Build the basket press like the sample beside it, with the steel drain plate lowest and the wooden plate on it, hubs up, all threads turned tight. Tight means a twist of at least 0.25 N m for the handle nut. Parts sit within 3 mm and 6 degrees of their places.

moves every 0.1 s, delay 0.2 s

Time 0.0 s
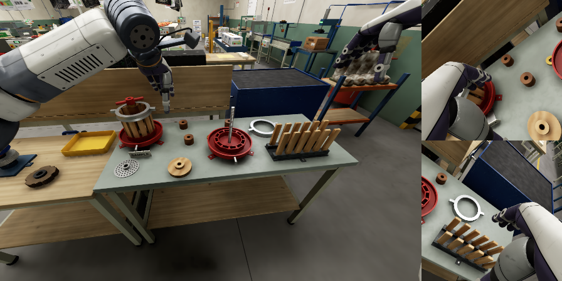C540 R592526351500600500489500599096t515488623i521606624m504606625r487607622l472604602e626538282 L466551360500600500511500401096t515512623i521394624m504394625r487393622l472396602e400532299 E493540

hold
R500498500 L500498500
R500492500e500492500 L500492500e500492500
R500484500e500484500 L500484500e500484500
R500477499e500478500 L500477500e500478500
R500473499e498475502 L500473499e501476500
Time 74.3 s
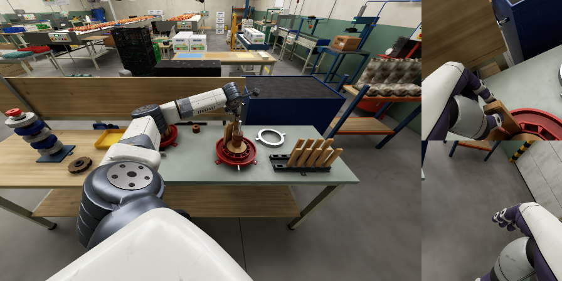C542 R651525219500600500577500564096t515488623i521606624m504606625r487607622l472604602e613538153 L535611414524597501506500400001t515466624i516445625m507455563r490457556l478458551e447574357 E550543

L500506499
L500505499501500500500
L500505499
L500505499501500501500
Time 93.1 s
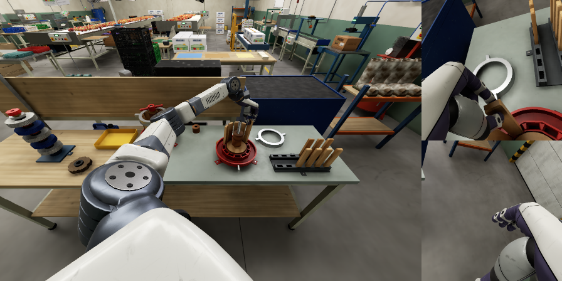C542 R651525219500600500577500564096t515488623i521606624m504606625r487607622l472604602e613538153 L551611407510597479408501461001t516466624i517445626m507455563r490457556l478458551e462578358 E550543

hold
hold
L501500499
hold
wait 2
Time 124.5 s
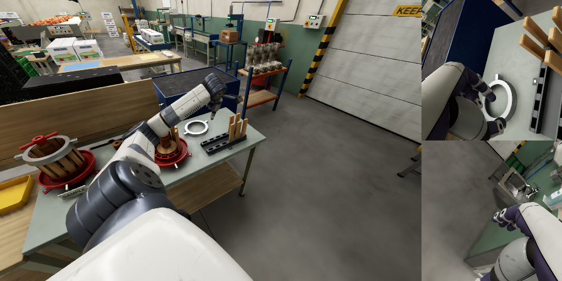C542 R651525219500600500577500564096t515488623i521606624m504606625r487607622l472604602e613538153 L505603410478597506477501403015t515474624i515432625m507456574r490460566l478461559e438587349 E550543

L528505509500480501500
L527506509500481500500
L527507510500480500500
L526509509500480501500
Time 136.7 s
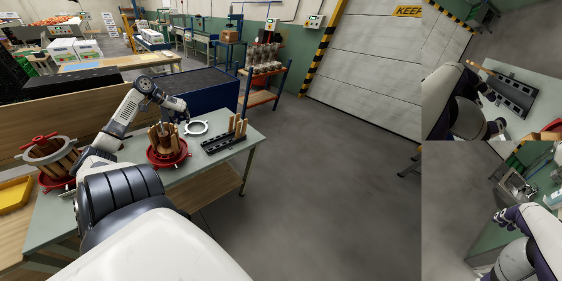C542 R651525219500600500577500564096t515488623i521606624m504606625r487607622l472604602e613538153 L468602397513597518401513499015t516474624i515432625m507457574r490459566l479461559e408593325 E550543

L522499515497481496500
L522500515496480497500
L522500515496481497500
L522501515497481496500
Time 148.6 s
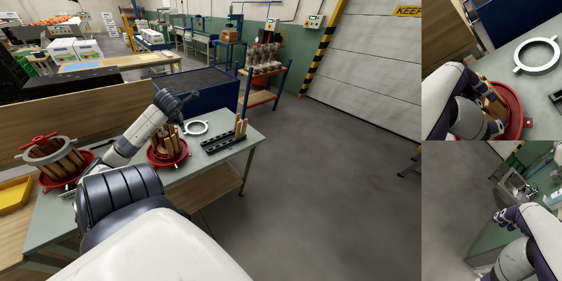C542 R651525219500600500577500564096t515488623i521606624m504606625r487607622l472604602e613538152 L468604389519598511549500413014t515474624i515432626m507457573r490460565l479461558e411600322 E550543

L547500522
L545501522
L544501522501500499500
L545502523
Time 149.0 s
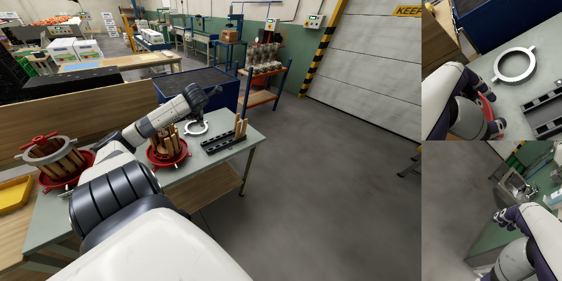C542 R651525219500600500577500564096t515488623i521606624m504606625r487607622l472604602e613538153 L489604399519598511550500413015t515474624i515432626m506457574r490460566l478461559e421588340 E550543

L548503524
L551503525500500499500
L552504524
L551506524501500499500
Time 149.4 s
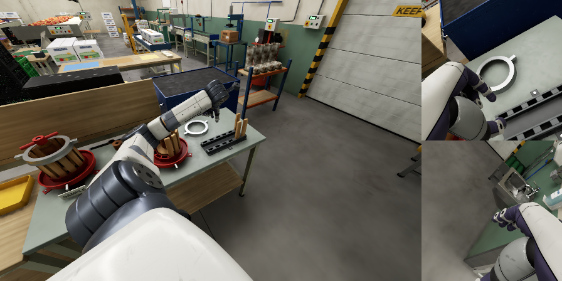C542 R651525219500600500577500564096t515488623i521606624m504606625r487607622l472604602e613538153 L510605410519597511550500413015t515474624i515432626m506457574r490460566l478461559e446591350 E550543

L549509524
L546513522501500499500
L540517519
L529521514
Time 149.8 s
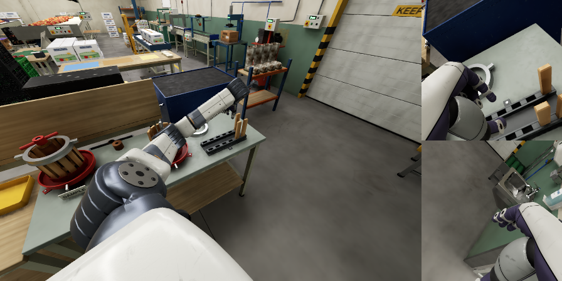C542 R651525219500600500577500564096t515488623i521606624m504606625r487607622l472604602e613538153 L528607419520597511550500414015t515474624i515432626m506457574r490460566l478461559e464592353 E550543

L515523507
L505519502
L500510501
hold
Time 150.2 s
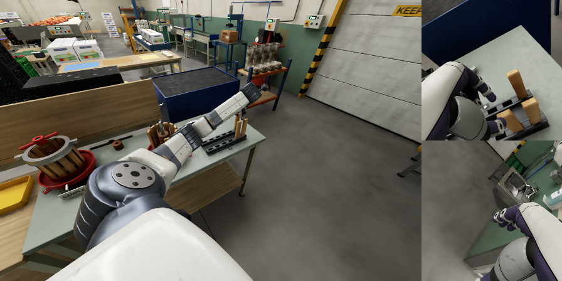C542 R651525219500600500577500564096t515488623i521606624m504606625r487607622l472604602e613538153 L541615424520597512550500414015t515474624i515432626m506457574r490460566l478461559e477592352 E550543

hold
hold
L500510500t500495500i500506500
L500520500
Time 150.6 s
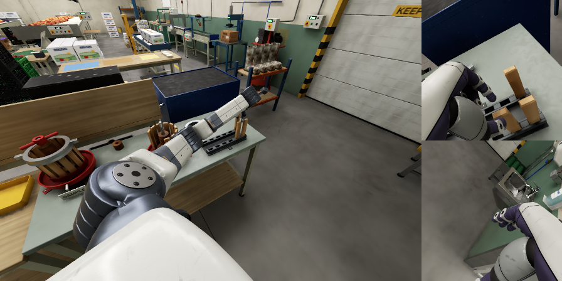C542 R651525219500600500577500564096t515488623i521606624m504606625r487607622l472604602e613538153 L541617425521597512550500414015t515474624i515432626m506457574r490460566l478461559e477593351 E550543

L500524500t500495500i500506500e497506497
L500519500t500496500i501507500
L500511500t500496500i501506500
Lt499496500i500505500
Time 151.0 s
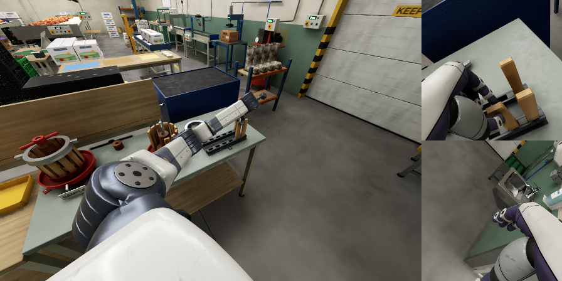C542 R651525219500600500577500564096t515488623i521606624m504606625r487607622l472604602e613538152 L541626425521597512550500414006t515469624i516439626m506457574r490460566l478461559e476595350 E550543

Lt500495500
Lt500495498i501508497
Lt501489496i502514495m501500497r500500497l501499498
L500498500t501488495i503515494
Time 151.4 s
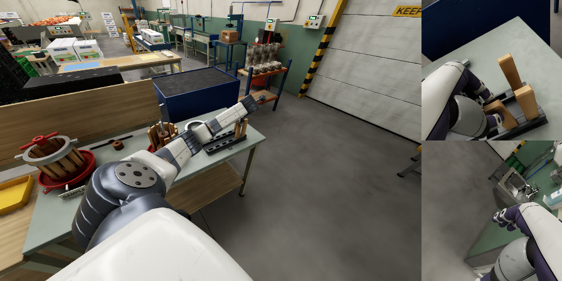C542 R651525219500600500577500564096t515488623i521606624m504606625r487607622l472604602e613538153 L541626425521597512550500414001t515466625i516443626m506457574r490460566l478461559e476596350 E550543

L500487500t502486495m500500497r500500497l501499497
L499475500t502484495i503516494m500500497r500500497
L495471499500501500500t502483494m500500497r500500497l500500498
L489472497500502500500i502516493m500500497r500500497l500500498
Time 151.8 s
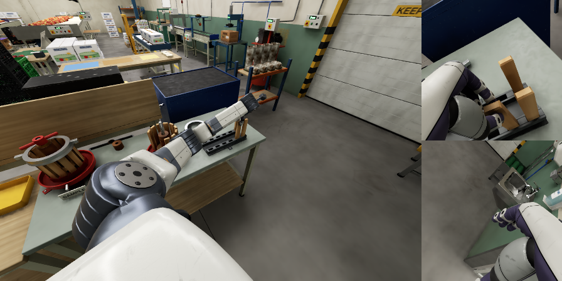C542 R651525219500600500577500564096t515488623i521606624m504606625r487607622l472604602e613538152 L541622425521597512550500414001t515466624i517445626m506457570r490460562l479460556e476594350 E550543

L476475492500504500500m500500497r500500497l500500498
L463478485500506500500
L455483477500507500500m500500497r500499497l500499498e442498499
L453486473500508500500
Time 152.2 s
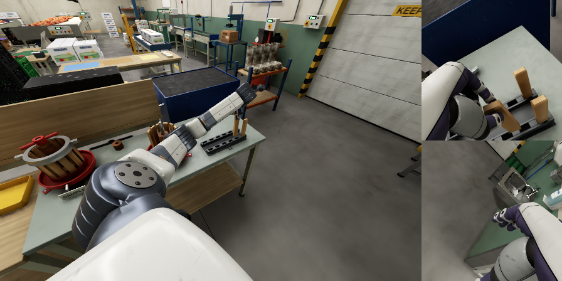C542 R651525219500600500577500564096t515488623i521606624m504606625r487607622l472604602e613538152 L532611421521597511546500411000t515466624i516444625m506456567r490460559l479460554e466593352 E550543

L453490470499508500500
L455492469499507500500t502484495m500499498r499499499l500499498
L461494471499506500500
L465496475500506500500e445471487
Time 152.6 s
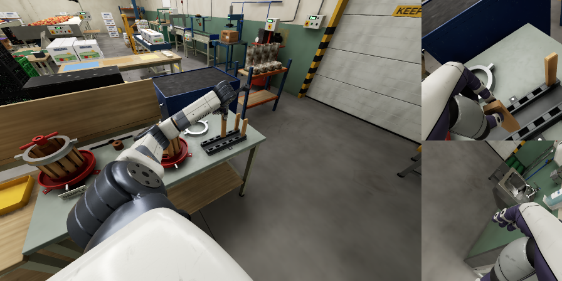C542 R651525219500600500577500564096t515488623i521606624m504606625r487607622l472604602e613538153 L515607411522597509537500407000t515466624i516444625m506456565r490459557l478459552e446591350 E550543

L468497477499506500500r500499499e449466486
L471497478499506500500e461483482
L474498479499505500500e473508477
L473500479499504500500
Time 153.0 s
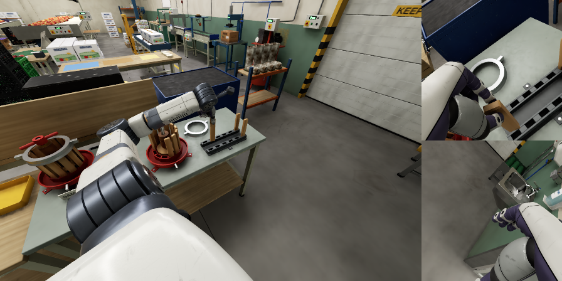C542 R651525219500600500577500564096t515488623i521606624m504606625r487607622l472604602e613538153 L500605401523597507529500404001t515466624i516444625m506455563r490458556l478458551e423581344 E550543

L466499476500505500500
L458498472500507500500
L453498469500507500500
L452499469500507501500
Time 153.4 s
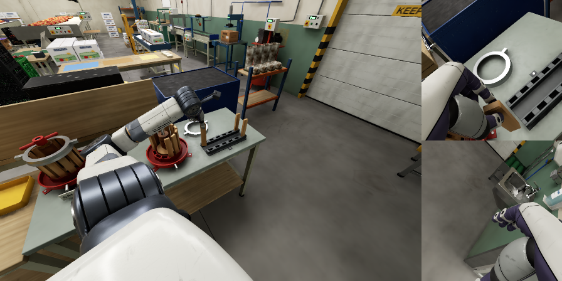C542 R651525219500600500577500564096t515488623i521606624m504606625r487607622l472604602e613538152 L488605391524597505521500402001t515466624i516444625m506455563r490457556l478458551e413589333 E550543

L452500471500507501500
L452500473500507500500e488522448
L451501476500507500500e490516449
L449501479499507500500
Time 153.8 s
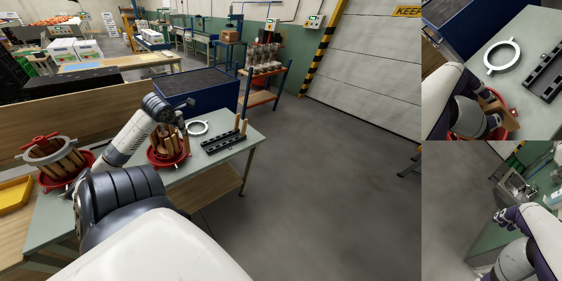C542 R651525219500600500577500564096t515488623i521606624m504606625r487607622l472604602e613538152 L465604377524597503510500400001t515466624i516444625m506455563r490457556l478458551e405606306 E550543

L451501489500506500500
L455503499500504500500
L466506512
L476508521
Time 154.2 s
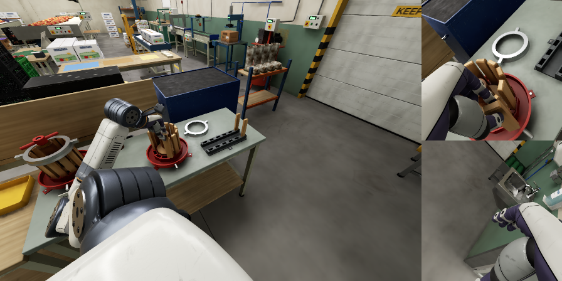C542 R651525219500600500577500564096t515488623i521606624m504606625r487607622l472604602e613538153 L447605372525597501502501400001t515466624i516444625m506455563r490457556l478458551e403609292 E550543

L488512520500501501500
L495515513
L499511505
L500504501
